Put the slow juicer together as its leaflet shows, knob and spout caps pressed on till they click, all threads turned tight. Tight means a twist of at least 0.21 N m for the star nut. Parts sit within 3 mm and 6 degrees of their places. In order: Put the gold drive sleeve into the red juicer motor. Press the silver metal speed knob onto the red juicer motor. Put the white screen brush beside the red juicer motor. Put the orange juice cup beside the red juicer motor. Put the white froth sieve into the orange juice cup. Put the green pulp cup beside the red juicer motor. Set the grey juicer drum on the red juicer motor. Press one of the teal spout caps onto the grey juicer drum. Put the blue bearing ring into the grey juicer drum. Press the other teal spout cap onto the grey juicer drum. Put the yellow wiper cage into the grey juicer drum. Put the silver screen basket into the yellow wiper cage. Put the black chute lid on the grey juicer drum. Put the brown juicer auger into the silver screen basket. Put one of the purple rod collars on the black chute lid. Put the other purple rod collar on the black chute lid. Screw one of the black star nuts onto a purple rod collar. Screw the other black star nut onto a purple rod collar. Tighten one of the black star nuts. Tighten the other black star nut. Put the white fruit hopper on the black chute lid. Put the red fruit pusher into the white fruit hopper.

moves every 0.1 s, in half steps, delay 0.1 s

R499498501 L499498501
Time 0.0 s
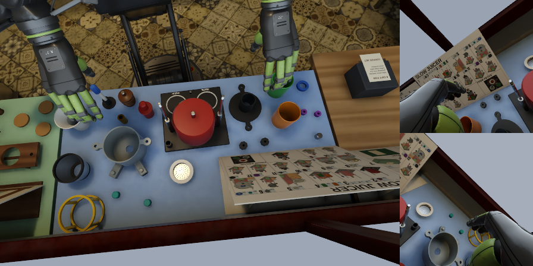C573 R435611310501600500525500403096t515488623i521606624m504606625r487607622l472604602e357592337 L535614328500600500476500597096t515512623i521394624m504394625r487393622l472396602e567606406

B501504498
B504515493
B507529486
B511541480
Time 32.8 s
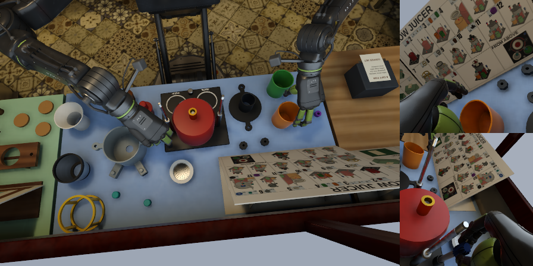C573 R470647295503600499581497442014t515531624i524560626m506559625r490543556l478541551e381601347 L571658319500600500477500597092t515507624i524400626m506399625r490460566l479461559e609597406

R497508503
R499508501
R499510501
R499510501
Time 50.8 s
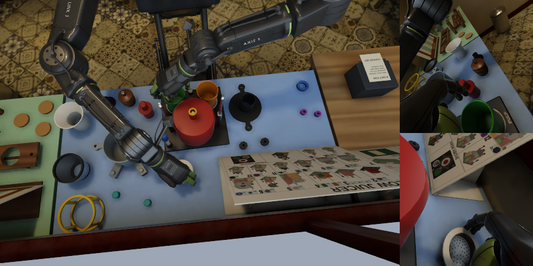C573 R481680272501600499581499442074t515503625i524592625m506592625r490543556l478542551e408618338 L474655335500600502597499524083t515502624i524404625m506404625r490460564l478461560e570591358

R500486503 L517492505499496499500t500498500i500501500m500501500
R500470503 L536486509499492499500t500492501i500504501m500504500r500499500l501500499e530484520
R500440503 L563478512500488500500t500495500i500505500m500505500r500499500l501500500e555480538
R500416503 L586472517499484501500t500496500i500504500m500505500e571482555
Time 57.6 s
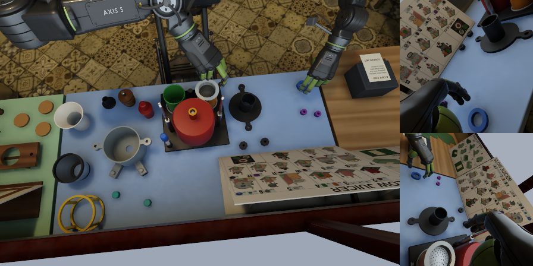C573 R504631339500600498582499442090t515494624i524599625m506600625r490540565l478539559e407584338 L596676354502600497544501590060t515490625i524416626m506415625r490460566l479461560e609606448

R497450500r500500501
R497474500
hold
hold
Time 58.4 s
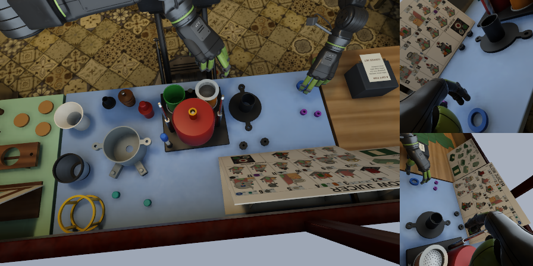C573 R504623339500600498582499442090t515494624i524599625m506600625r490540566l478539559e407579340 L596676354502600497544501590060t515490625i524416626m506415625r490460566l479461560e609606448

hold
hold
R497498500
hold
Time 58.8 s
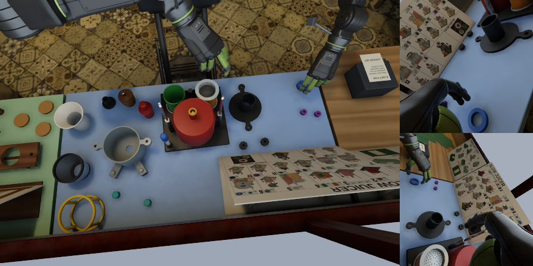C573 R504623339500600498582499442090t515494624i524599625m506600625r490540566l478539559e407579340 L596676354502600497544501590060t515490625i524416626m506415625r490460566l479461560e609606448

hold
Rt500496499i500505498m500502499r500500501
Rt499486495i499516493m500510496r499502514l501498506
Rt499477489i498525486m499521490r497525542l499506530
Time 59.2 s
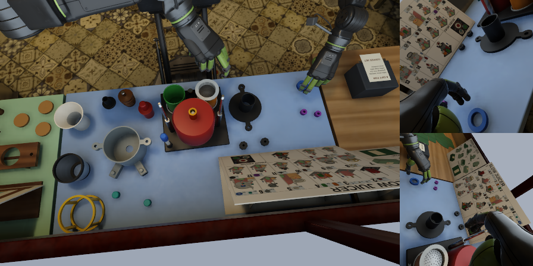C573 R504623339500600498582499442094t515492624i524601624m506600625r490540567l478539559e407579340 L596676354502600497544501590060t515490625i524416626m506415625r490460566l479461560e609606448

Rt501474484i498525485m498523488r494565546l495540545
Rt500482486i498517488m498521487r498586524l488577526
Rr500568499l491577499
Rr503529492l495548482
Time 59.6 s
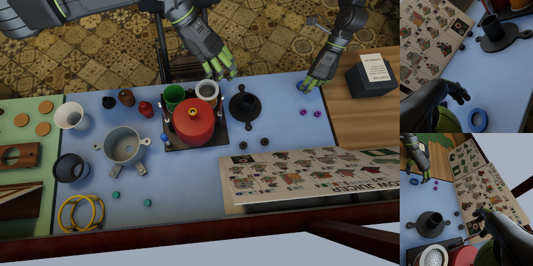C573 R504623339500600498582499442096t515465608i521629608m504626611r485610614l470592605e407579340 L596676354502600497544501590060t515490625i524416626m506415625r490460566l479461560e609606448

Rt500499499r501511494l501516487
R496500502t500504504i500496504m500497503r500501501
R485504502500494500500t500502502i500497502m500499501
R470508503500486500500t500503503i500496503m500497503r500498502
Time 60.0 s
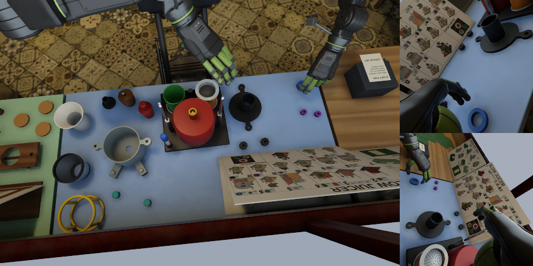C573 R503623339500600498582499443096t515465608i521628609m504629610r487628607l470620589e407579340 L596676354502600497544501590060t515490625i524416626m506415625r490460566l479461560e609606448

R453514503500476500500t500503502i500496502m500498501l500502498
R438522502500470500500t500507505i500494504m500497502
R431524504500466500500t500502501i500499501m500499501
R431524504500464500500t500499499i500502499e425532528
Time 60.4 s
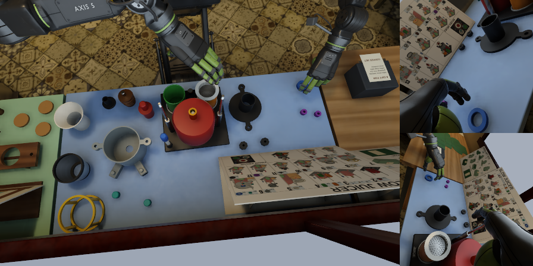C573 R493627339500600498591499459096t515470612i521623612m504626612r487627608l470622588e395585342 L596676354502600497544501590060t515490625i524416626m506415625r490460566l479461560e609606448

R431524501501464501500t500497498
R432524497501466501500
R436526487500466500500
R440528477500464500500
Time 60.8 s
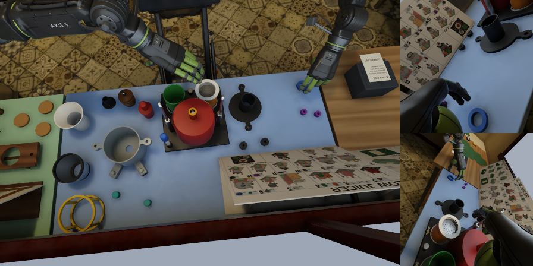C573 R478633339500600498599500484096t515468610i521626611m504626612r487627608l470622587e380592348 L596676354502600497544501590060t515490625i524416626m506415625r490460566l479461560e609605448

R441530470501464501500
R442530465500464500500
R443530464500464500500
R442530463500464500500
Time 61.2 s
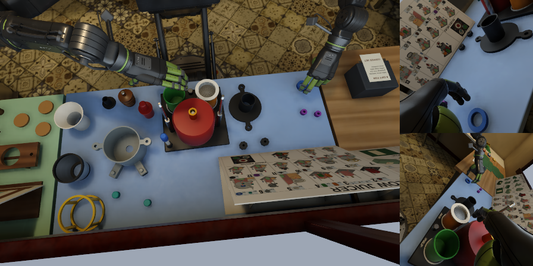C573 R466639332501600498599499511096t515468610i521626611m504626612r487627608l470622587e372600354 L596676354502600497544501590060t515490625i524416626m506415625r490460566l479461560e609605448

R442530463500464500500
R443530464500464500500
R443530464500464500500e507510495
R443528464499464501500 Le499506501
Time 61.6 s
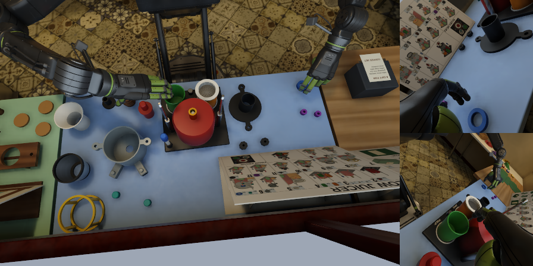C573 R453646324501600500593499537096t515468610i521626611m504626612r487627608l470622587e371606355 L596676354502600497544501590060t515490625i524416626m506415625r490460566l479461560e609605448

R446528461499466501500
R450530459501466501500
R460524452500464500500
R467526445499464501500e548498463
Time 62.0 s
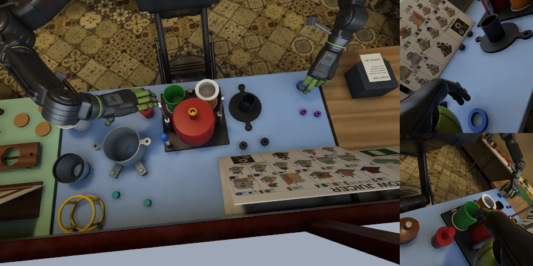C573 R442653315502600500580498560096t515468610i521626611m504626612r487627608l470622587e374608353 L596676354502600497544501590060t515490625i524416626m506415625r490460566l479461560e609606448

R472526439499464501500
R475524436499466501500
R476524437499466501500
R476522440499466501500
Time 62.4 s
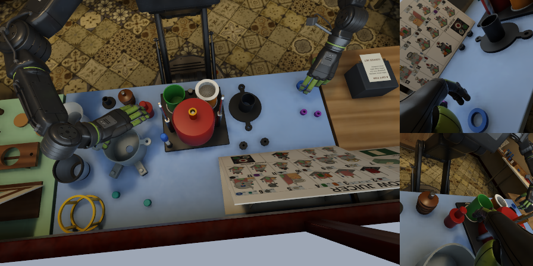C573 R437659301502600501561498579096t515468610i521626611m504626612r487627608l470622587e386609345 L596676354502600497544501590060t515490625i524416626m506415625r490460566l479461560e609607448

R480516454497474503500
R486510471497482503500
R492504485499490501500
hold
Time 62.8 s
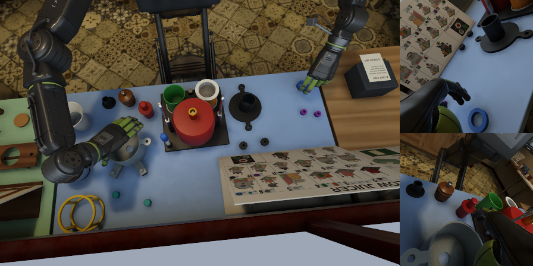C573 R433662293501600501546498589096t515468610i521626611m504626612r487627608l470622587e401609338 L596676354502600497544501590060t515490625i524416626m506415625r490460566l479461560e609607448

hold
hold
R497510503t500504503i500495504m500495504r500494504l501495505
R497520503
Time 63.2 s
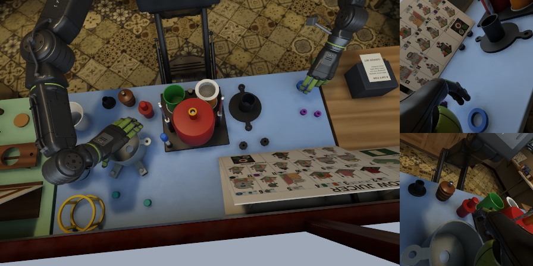C573 R433663292501600501546499589096t515468610i521626611m504626612r487627608l470622587e403609338 L596676354502600497544501590060t515490625i524416626m506415625r490460566l479461560e609607448

R499522501t500504503i500495504m500495504r500495504
R499516501i500495504m500495504r500496503l501497503
Rt500502502i500495504m500495504r500496503l501497503
Rt500499500i500494504m500494504r500495503l501496503
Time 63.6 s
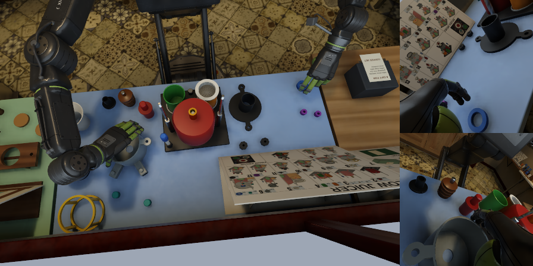C573 R433667292501600501546499589096t515472614i521619616m504619618r488620613l471617593e403611338 L596676354502600497544501590060t515490625i524416626m506415625r490460566l479461560e609607448

R499498501t500496497i500493504m500494503r500496503l500495504
Ri500498501m500494503r500496503l500495504
Rm500495503r500496503l500494504
Rm500495503r500495503l500495504
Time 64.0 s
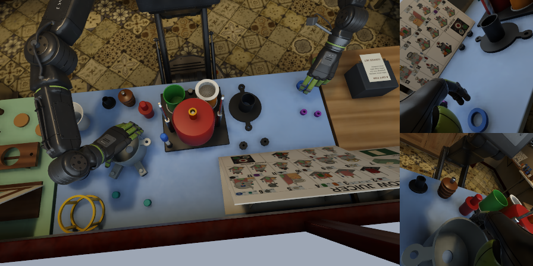C573 R433667293501600501546499589096t515469612i521615619m504613622r488615617l472611598e403612338 L596676354502600497544501590060t515490625i524416626m506415625r490460566l479461560e609607448

Rt500502501i500497501m499500500r500494503l500496503
Rt500508505i500493503m500498500
Rt500516508i500489504m500496499
Rt500520510i500486505m500493501r500499501
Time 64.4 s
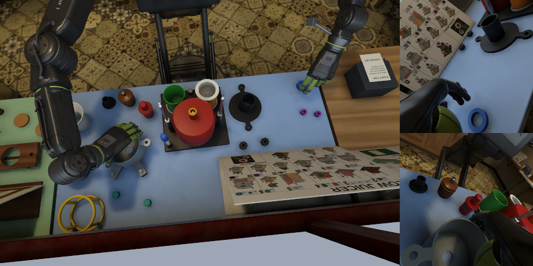C573 R433667292501600501546499589096t515472614i521613620m504611623r488609620l472606601e403612338 L596676354502600497544501590060t515490625i524416626m506415625r490460566l479461560e609607448

Rt500517507m500493501
Rt500519506i499481506m500487503r500496501l500497502
Rm500487503r500495501
R497492503500502500500t499519505i499479506m500486503l500497502
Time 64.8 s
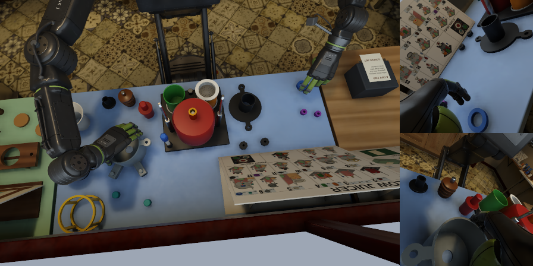C573 R433667292501600501546499589096t516478618i521613620m504611623r488607621l472604602e403611338 L596676354502600497544501590060t515490625i524416626m506415625r490460566l479461560e609607448

R500480503500506500500t498517505i499478507r500495501
R503464503499516499500
R506450505499524499500t495517504r501495501
R507444507500532500500e464476510
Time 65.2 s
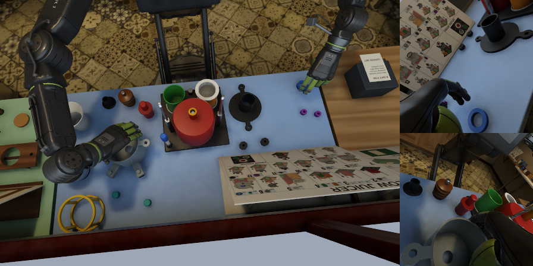C573 R434662292500600500553500585096t518477618i521613621m503610623r487606621l472602603e401610338 L596676354502600497544501590060t515490625i524416626m506415625r490460566l479461560e609607448

R510444507501536499500t495516504e462476514
R510446504500538497500e461480516
R510448504499538499500t494515503i499477506m501485502r501494501
R510450507500538500500
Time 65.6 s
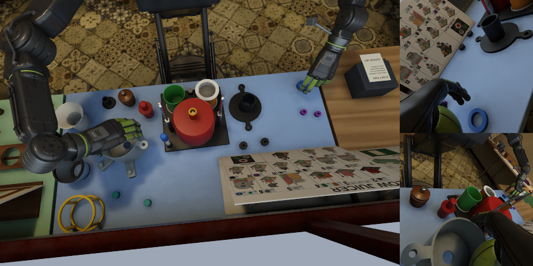C573 R436651293501600500574499567096t517478619i521613621m504611623r487606621l472602604e392606341 L596676354502600497544501590060t515490625i524416626m506415625r490460566l479461560e609606448

R510448507500536500500
R509446505499536499500t494514503
R509448505499538499500
R510448507499538499500
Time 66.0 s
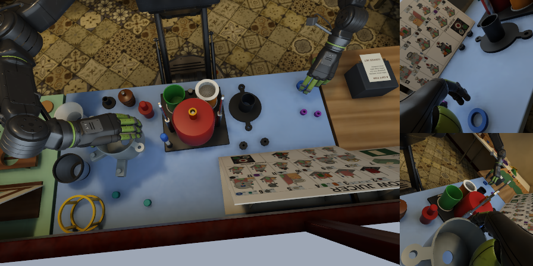C573 R439640294501600500590499544096t516477618i521612621m504610624r487606621l472602604e385603345 L596676354502600497544501590060t515490625i524416626m506415625r490460566l479461560e609606448

R510448507500538500500
R509448505501538499500t494513503r501494502e475476518
R510448504500536497500e477472519
R510448507499536499500 Le501494499
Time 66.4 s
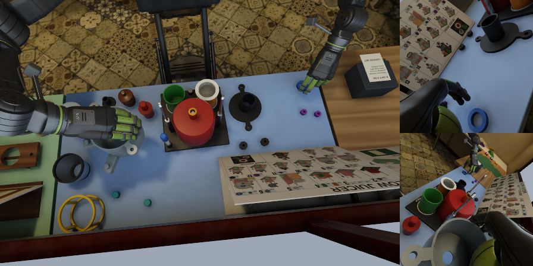C573 R441630295501600500599499517096t515477618i521612621m504610624r488605621l472602604e379598349 L596676354502600497544501590060t515490625i524416626m506415625r490460566l479461560e609606448

R510446507500538500500
R512446505500538500500t497514504r501495501
R509450505500538500500
R510446507499536499500
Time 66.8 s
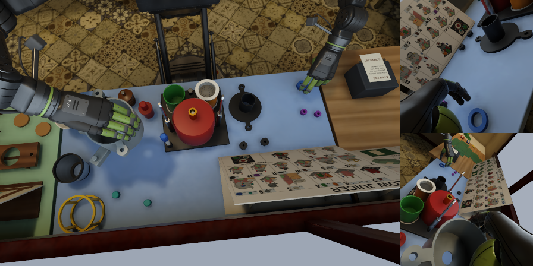C573 R444619296501600500599499489096t514477617i521612621m504610624r488605622l472602604e375592352 L596676354502600497544501590060t515490625i524416626m506415625r490460566l479461560e609606448

R510446507499536499500
R510448507500538500500
R512448505500538500500
R512450505500536500500t498514504i498479506m501486502
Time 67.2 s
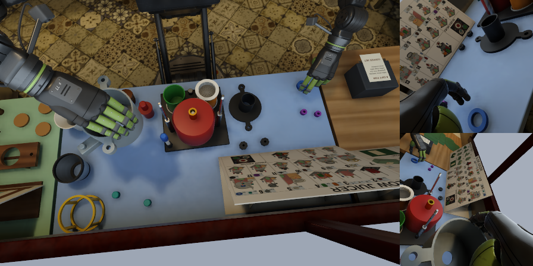C573 R447608297501600499592498461096t514477617i521611621m504610624r488605622l472602604e373587354 L596676354502600497544501590060t515490625i524416626m506415625r490460566l479461560e609606448

R513454507499534501500
R509472505499522501500
R502488504500508500500
hold
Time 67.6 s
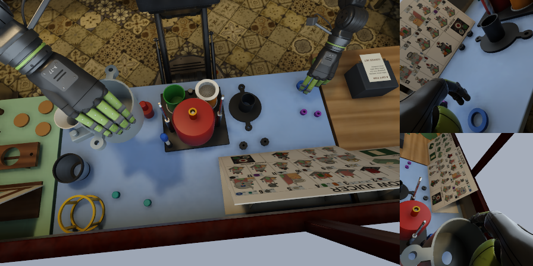C573 R449601297501600498582499443096t516476617i521612621m504609624r488605622l472602604e374582355 L596676354502600497544501590060t515490625i524416626m506415625r490460566l479461560e609606448

hold
R513488507500516500500
R532480513500532500500t497514504r501494502
R543478518500536500500
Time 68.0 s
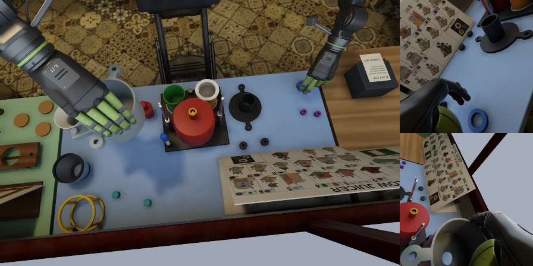C573 R451600298501600499577498437096t516476617i521612621m504609624r488605622l472602604e374581355 L596676354502600497544501590060t515490625i524416626m506415625r490460566l479461560e609606448

R546484518500536500500
R546484518499538501500r501496501
R545484517500538500500e537458493
R545484517500538500500
